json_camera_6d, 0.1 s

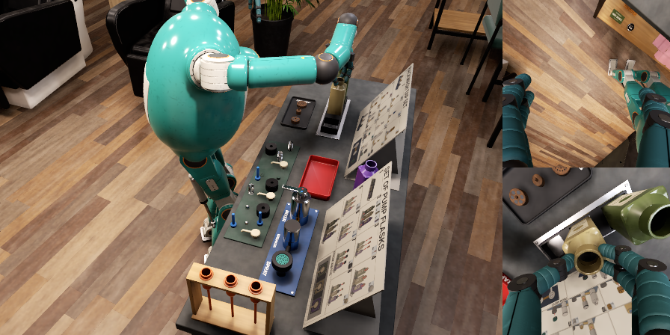R 346 -342 1659, 2 71 70, 73 -50 48, 26, tips 0 -21 145, 12 22 146, -12 23 146. L 20 -682 1865, -1 73 68, 18 67 -72, 126, tips 0 75 145, 12 -74 147, -12 -74 147. Base. Camera 1866, 0 -73 -69
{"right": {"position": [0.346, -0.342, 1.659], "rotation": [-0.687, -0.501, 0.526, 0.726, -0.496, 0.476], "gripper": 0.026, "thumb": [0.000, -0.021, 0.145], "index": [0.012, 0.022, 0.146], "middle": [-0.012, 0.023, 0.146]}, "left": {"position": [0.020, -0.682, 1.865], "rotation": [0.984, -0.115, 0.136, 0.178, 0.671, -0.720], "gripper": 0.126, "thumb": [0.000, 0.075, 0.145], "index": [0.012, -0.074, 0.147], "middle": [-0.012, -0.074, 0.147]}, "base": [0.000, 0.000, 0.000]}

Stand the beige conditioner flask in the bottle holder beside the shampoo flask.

{"right": {"position": [0.346, -0.342, 1.659], "rotation": [-0.687, -0.501, 0.526, 0.726, -0.496, 0.476], "gripper": 0.011, "thumb": [0.000, -0.009, 0.141], "index": [0.012, 0.012, 0.143], "middle": [-0.012, 0.012, 0.143]}, "left": {"position": [0.020, -0.683, 1.865], "rotation": [0.984, -0.116, 0.135, 0.178, 0.671, -0.720], "gripper": 0.126, "thumb": [0.000, 0.075, 0.145], "index": [0.012, -0.074, 0.147], "middle": [-0.012, -0.074, 0.147]}, "base": [0.000, 0.000, 0.000]}
